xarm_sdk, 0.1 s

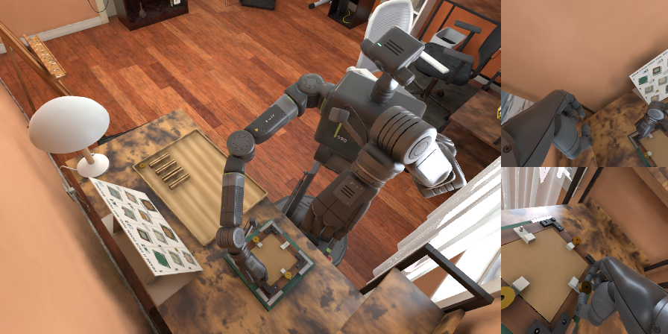R 563 -63 48, 0 0 -100, 6 100 0, 10, tips 17 29 106, 18 63 108, 7 45 63, -10 43 56, -22 42 51. L 581 36 621, 0 0 -100, -97 25 0, 6, tips 17 -32 106, 18 -62 108, 6 -43 74, -10 -41 66, -22 -39 59. Base. Camera 893 36 1145, -52 -27 -81, -56 82 8
right.set_servo_cartesian([562.5, -63.0, 48.5, -179.8, 0.3, 176.8])
right.set_gripper_position(88)
right.move_thumb(17.4, 29.1, 106.5)
right.move_index(17.7, 63.3, 107.6)
right.move_middle(6.6, 44.8, 62.7)
right.move_ring(-10.4, 43.1, 55.8)
right.move_little(-21.9, 41.9, 51.0)
left.set_servo_cartesian([581.5, 35.6, 620.6, 180.0, 0.1, -104.4])
left.set_gripper_position(51)
left.move_thumb(17.2, -32.0, 106.1)
left.move_index(17.7, -62.1, 108.4)
left.move_middle(6.5, -43.4, 74.3)
left.move_ring(-9.7, -40.6, 66.3)
left.move_little(-21.7, -38.6, 59.3)
base.move(0.0, 0.0, 0.0)

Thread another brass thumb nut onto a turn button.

right.set_servo_cartesian([562.1, -64.3, 48.3, -180.1, 0.2, 157.6])
right.set_gripper_position(0)
right.move_thumb(18.3, 33.3, 104.7)
right.move_index(18.7, 56.9, 105.1)
right.move_middle(6.6, 44.8, 62.6)
right.move_ring(-10.6, 43.4, 55.5)
right.move_little(-21.2, 41.0, 51.7)
left.set_servo_cartesian([580.7, 34.3, 621.0, 180.0, 0.2, -104.4])
left.set_gripper_position(49)
left.move_thumb(16.8, -32.0, 106.6)
left.move_index(17.4, -61.8, 108.3)
left.move_middle(6.5, -43.4, 74.5)
left.move_ring(-9.7, -40.6, 66.2)
left.move_little(-21.5, -38.6, 59.3)
base.move(0.0, 0.1, 0.0)
